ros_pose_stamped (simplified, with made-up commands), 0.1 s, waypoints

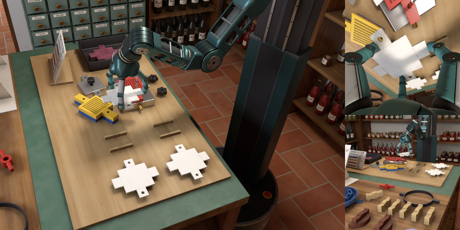R 523 -195 139, 0 0 -100, -18 98 0, 110, tips 0 -65 153, 57 33 152, -52 30 153. Base. Camera 1082 557 856, -55 -52 -65, -72 69 6
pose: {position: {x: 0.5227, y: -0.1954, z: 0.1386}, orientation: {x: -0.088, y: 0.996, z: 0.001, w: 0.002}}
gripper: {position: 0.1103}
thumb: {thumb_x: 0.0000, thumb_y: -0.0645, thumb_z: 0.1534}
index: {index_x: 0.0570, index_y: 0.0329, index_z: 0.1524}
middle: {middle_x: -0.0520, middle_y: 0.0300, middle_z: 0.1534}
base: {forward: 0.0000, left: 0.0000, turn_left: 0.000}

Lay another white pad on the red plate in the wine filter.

pose: {position: {x: 0.4709, y: -0.2434, z: 0.1735}, orientation: {x: -0.084, y: 0.996, z: 0.001, w: -0.001}}
gripper: {position: 0.0959}
thumb: {thumb_x: 0.0000, thumb_y: -0.0607, thumb_z: 0.1536}
index: {index_x: 0.0438, index_y: 0.0251, index_z: 0.1532}
middle: {middle_x: -0.0433, middle_y: 0.0244, middle_z: 0.1535}
base: {forward: -0.0003, left: 0.0000, turn_left: 0.000}
